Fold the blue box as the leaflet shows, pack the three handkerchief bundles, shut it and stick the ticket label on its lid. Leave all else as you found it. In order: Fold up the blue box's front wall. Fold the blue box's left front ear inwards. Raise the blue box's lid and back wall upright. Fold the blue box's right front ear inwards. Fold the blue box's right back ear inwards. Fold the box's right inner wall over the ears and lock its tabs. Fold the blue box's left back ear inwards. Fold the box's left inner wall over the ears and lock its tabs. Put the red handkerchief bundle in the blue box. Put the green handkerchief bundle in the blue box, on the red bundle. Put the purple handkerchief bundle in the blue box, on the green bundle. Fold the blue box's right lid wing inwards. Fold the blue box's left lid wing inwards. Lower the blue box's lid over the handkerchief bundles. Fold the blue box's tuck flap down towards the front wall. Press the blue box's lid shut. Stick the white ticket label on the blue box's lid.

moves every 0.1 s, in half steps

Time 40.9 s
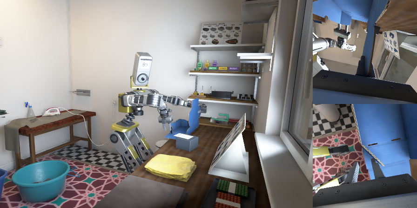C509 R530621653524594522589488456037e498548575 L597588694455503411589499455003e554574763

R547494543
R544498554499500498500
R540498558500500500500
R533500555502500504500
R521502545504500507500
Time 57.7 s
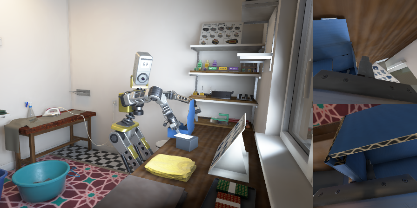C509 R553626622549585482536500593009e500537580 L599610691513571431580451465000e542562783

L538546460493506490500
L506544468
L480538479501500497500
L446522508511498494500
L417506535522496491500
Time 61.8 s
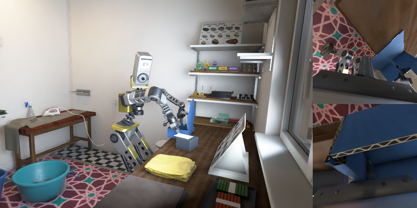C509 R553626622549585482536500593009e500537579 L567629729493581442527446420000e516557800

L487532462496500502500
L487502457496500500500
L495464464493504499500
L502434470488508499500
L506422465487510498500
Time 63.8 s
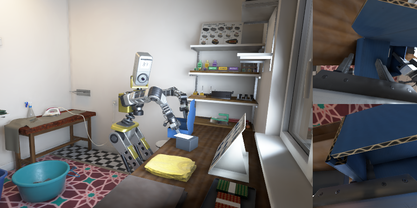C509 R553626622549585481536500593009e500537579 L571606681512588454457463417080e549551775

L504538495491502496500
L501524486493502495500
L497518477495500496500
L493514470499500494486
L498522474510496488500
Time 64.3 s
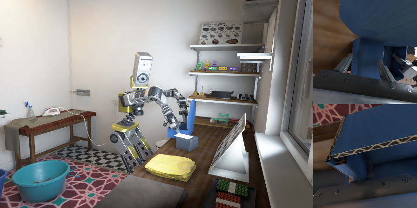C509 R553626622549585481536500593009e500537579 L570611675517585450454462420071e550555774

L505534488518490482489
L511538499524486476500
R501506502 L514536506530482475495
L516538510540476472500
L515536512545472470492e542498390
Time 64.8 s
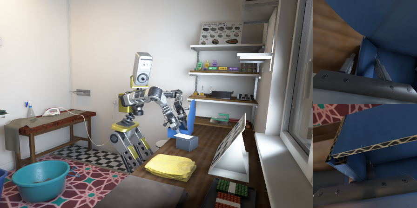C509 R553626622548585481536500593009e500537579 L573621676543588481464498407047e559556758

L513520511533480476500
L511506508514490488491
L509502509502498495500
L505498506494504497490
L505496504488508502487
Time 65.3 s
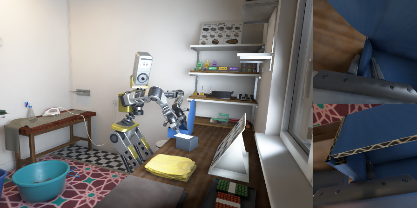C509 R553626622549585482536500593009e500537579 L575622677552585488469506405028e561555750

L505496504485510506490
L505496504490506503490
L502498504498502501492
hold
L501500502503500501491
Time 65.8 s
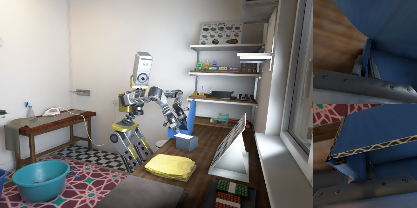C509 R553626622549585482536499593009e500537579 L576622678549585481465499406015e559556757

L501500502502500499491
L499500498502500499494
L499500498503500501495
L498500496501500502495
L498500496500500500495
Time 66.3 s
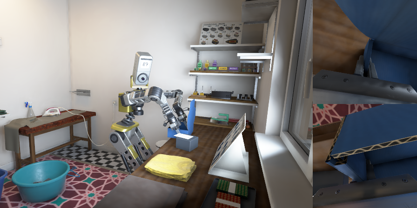C509 R553626622549585482536499593009e500537579 L576622678550585482465500406009e559555757

hold
hold
L499500498498500501508
hold
L498502496
L498506496
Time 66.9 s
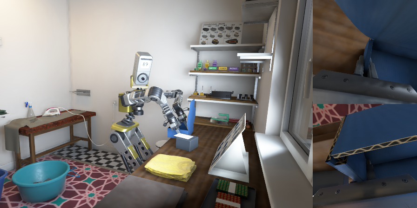C509 R553625622549585482536500593009e500537579 L576622678550585482465500406009e559556757

L499518498
L499528498
L499536498501500502508
L497540499
L497530499
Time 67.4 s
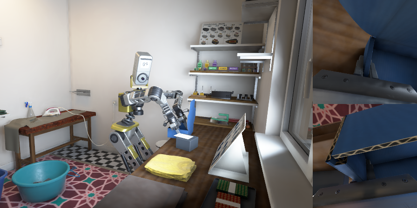C509 R553626622548586481536500593009e500537580 L576625678550585482465500406010e559557756

L499528498
hold
hold
R503498501498498496525 L499512498499498498490
R501488502 L499500498
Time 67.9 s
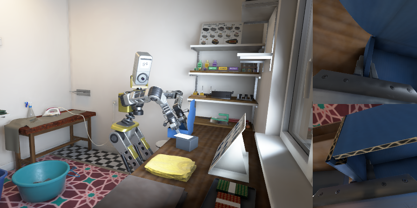C509 R553625622548585481536500593014e500537580 L576625678548586482465500406010e559557756

R495472503 L501494497
R488458504 L502492499
R475440509
R464430510504504503526
R466432495522516511500
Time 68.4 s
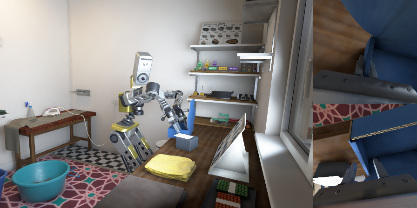C509 R548612624549585482536499593060e494528578 L576624678550585482466500406009e559557756

R474438480539530518540 L501500497
R479452477541542517540e438488460 L508500489500502500500
R483464484539550514512e454496472 L517500480
R484472490535558511500e466500479 L528500467498502501500
R480478492533564507500e471500484 L536500456
